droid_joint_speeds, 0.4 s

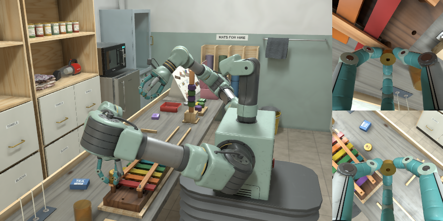R joints 109 65 -68 109 -99 90 -80, 491 -251 299, 52 53 -67, 38 -85 -37, 20, tips 0 -18 146, 17 9 146, -15 9 145. L joints 118 33 -109 109 -98 96 -166, 456 144 92, 0 0 -100, -89 45 0, 20, tips 0 18 146, 16 -9 146, -15 -9 146. Torso joints 253. Base. Camera -51 1041 665, 31 -90 -30, -95 -32 -1

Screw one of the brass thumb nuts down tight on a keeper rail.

[0.00, 0.00, 0.00, 0.00, 0.00, 0.00, 0.00, 0.96, 0.000, 0.000, 0.000, 0.000, 0.000, 0.000, 0.000, 0.000, 0.000, 0.00, 0.00, 0.00, 0.00, 0.00, 0.00, 0.00, 0.82, 0.000, 0.037, 0.016, 0.040, -0.030, 0.019, -0.046, -0.030, 0.023, 0.000, 0.000, 0.000, 0.000]
